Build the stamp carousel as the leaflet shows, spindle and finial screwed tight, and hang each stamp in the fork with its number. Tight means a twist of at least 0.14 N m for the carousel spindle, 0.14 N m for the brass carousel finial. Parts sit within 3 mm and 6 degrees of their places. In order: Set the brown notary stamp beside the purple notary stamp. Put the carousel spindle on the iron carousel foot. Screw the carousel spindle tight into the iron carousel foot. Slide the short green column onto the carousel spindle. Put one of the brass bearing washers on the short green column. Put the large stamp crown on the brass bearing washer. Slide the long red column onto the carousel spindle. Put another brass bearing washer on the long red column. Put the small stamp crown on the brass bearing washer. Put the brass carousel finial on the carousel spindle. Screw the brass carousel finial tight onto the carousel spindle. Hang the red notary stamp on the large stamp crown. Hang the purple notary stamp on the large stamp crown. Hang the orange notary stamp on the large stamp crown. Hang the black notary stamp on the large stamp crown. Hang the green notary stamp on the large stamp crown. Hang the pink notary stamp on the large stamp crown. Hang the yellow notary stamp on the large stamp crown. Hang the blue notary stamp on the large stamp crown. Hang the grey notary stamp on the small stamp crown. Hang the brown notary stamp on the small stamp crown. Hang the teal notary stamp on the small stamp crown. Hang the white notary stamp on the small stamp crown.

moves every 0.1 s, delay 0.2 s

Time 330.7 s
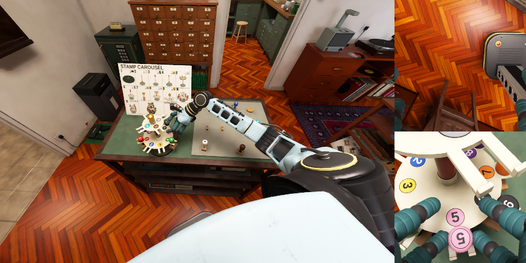C553 R472626354430571490484499599038t519473631i519527631m481518629r481482629e570597312 L377556237500600500590500544112t519566631i519434631m481434631r481566631e409514169 E474552

Rm500499499r500502499
Rm500501500r500500499
Rm500502501r500498501
Rm500503502r500496502
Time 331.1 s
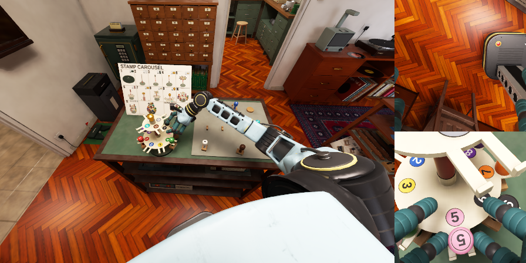C553 R472626354430571490485499599042t519471631i519529631m481520628r481481628e570597312 L377556237500600500590500544112t519566631i519434631m481434631r481566631e409514169 E474552

Rm500504502r500495502
Rm500506503r500493503
Rm500506502r500493502
hold
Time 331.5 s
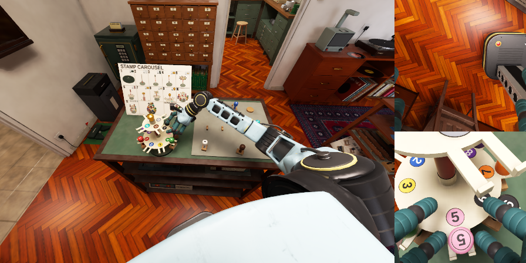C553 R472626354430571490485499599042t519471631i519529631m481523629r481478629e570597312 L377556237500600500590500544112t519566631i519434631m481434631r481566631e409514169 E474552

hold
R502499500m500502500
R503498500499500500500t500506500i500494500m500494500r500506500
Rt500512500i500488500m500488500r500512500
Rt500512500i500488500
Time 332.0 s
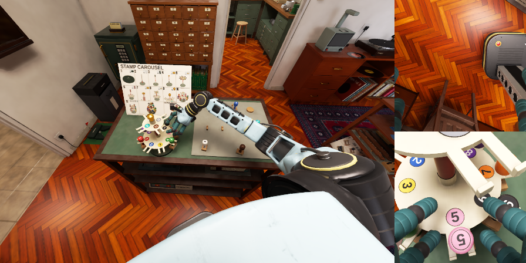C553 R472626354430571490485499599042t519471631i519529631m481528631r481472631e570597312 L377556237500600500590500544112t519566631i519434631m481434631r481566631e409514169 E474552

Rt500504499i500494499m500494499r500505499
Rt500503500i500496500m500499500r500501500
Rt500503499i500496498m500495498r500505498
Rt500507498i500491497m500490497r500510497
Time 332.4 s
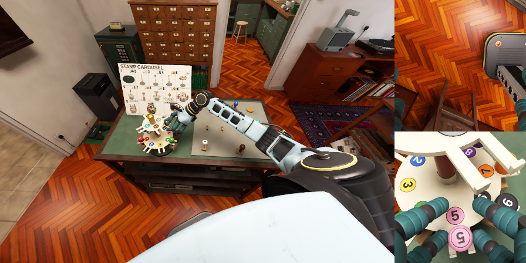C553 R473626354431571489485500599020t519482631i519519631m481519631r481481631e570596312 L377556237500600500590500544112t519566631i519434631m481434631r481566631e409514169 E474552

Rt500507497i500490496m500487496r500513496
Rt500505498
hold
hold
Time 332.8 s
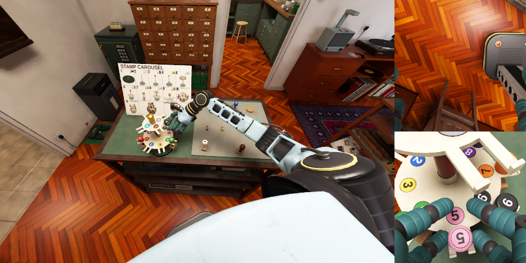C553 R473626354431571489485500599008t519487629i519512629m481518631r481482631e571596312 L377556237500600500590500544112t519566631i519434631m481434631r481566631e409514169 E474552

Ri500499500
Rt500494503i500508504m500498500r500502500
R501498500r500503501
R501497499m500497500
R501497499m500496500r500505500
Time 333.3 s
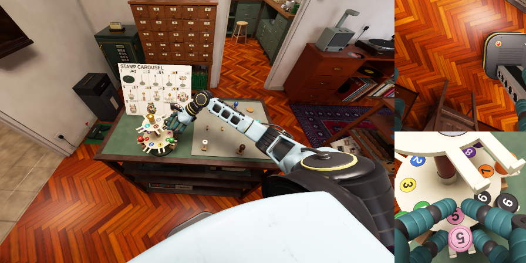C553 R473626354431571489485500599007t519487630i519510629m481519631r481481631e571596312 L377556237500600500590500544112t519566631i519434631m481434631r481566631e409514169 E474552

R500498498m500495499
R500500498m500494499r500506498
R500502498t500494500i500506500m500500499r500500498
R501502499t500487500i500514500m500509499r500491498
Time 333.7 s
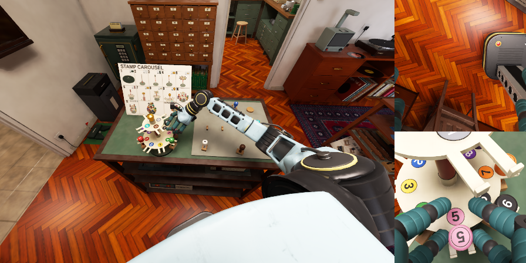C553 R473625354431571489485500599015t519484631i519515631m481519632r481481632e571596312 L377556237500600500590500544112t519566631i519434631m481434631r481566631e409514169 E474552

Ri500513500m500510498r500489498
Rm500510499r500490499
Rm500505500r500495500
hold
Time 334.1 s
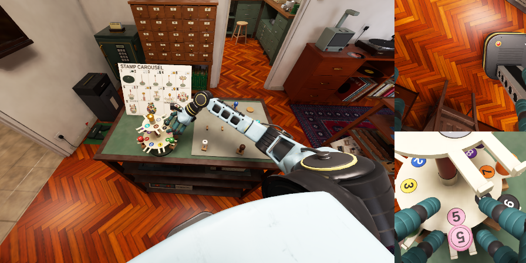C553 R473626353431571489485500599038t519473631i519527631m481526631r481474631e570597312 L377556237500600500590500544112t519566631i519434631m481434631r481566631e409514169 E474552

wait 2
R510496501
R519492502
R527489503
R530488504t500501500i500499500m500499500
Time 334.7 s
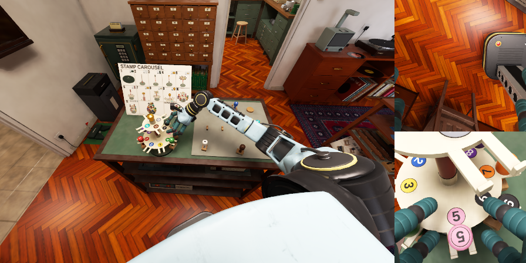C553 R473626353431571489485500599042t519471631i519529631m481529631r481471631e571596312 L377556237500600500590500544112t519566631i519434631m481434631r481566631e409514169 E474552

R537486506500501500500t500504499i500494499m500494499r500505499
R544486509500504500500t500503500i500497500m500497500r500503501
R555490518500512500500t500504499i500495499m500495499r500505499
R564495526500520500500t500499500i500500501m500500501r500499500e548482483
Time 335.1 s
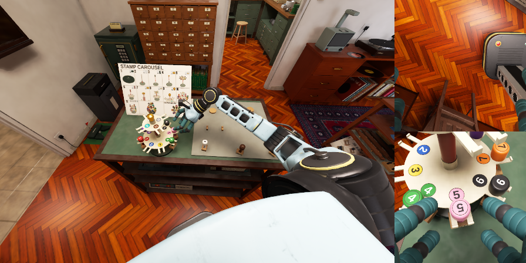C553 R483622355430571490485500599040t519472631i519528631m481528631r481471631e578594311 L377556237500600500590500544112t519566631i519434631m481434631r481566631e409514169 E474552

R571499531500526500500t500499500i500501500r500500501
R574500531500529500500m500501500
R577501528500531500500r500500501
R579502524500531500500
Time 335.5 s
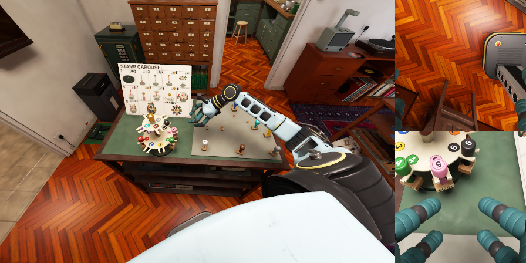C553 R503619363430571504505500600035t519474631i519525631m481526631r481474631e594589306 L377556237500600500590500544112t519566631i519434631m481434631r481566631e409514169 E474552

R579502518500531500500e542460467
R578501513500530500500e533474462
R578501507501530499500e522497454
R580501503501531499500e514514447
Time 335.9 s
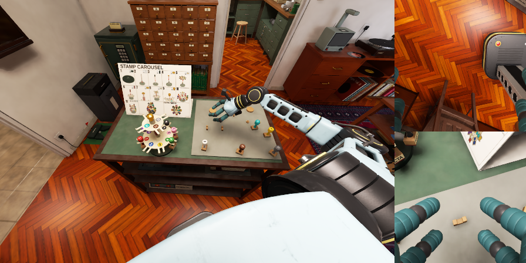C553 R530620373435571529541500591037t519473631i519526631m481526631r481474632e610577295 L377556238500600500590500544112t519566631i519434631m481434631r481566631e409514169 E474552

R584502497500532499500
R585503492500532499500
R585503486500532499500
R583503481500532499500
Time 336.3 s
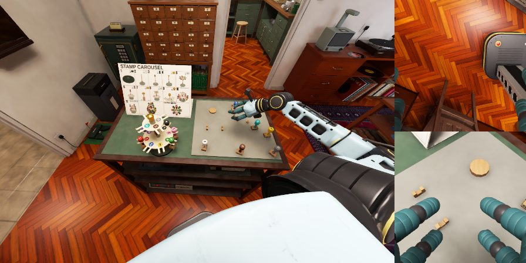C553 R556620375449570550570500572037t519473631i519527631m481526631r481474632e616579278 L377556238500600500590500544112t519566631i519434631m481434631r481566631e409514170 E474552

R580503476500531499500
R575504473499530499500e485519453
R561508476499525499500e484518463
R544512481499518499500
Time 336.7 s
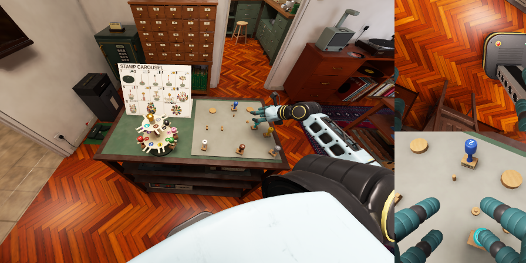C553 R585620371469570565591500543037t519473631i519527631m481526631r481474632e615585260 L377556238500600500590500544112t519566631i519434631m481434631r481566631e408514170 E474552

R525511489499511499500
R512507494
R504503498
hold
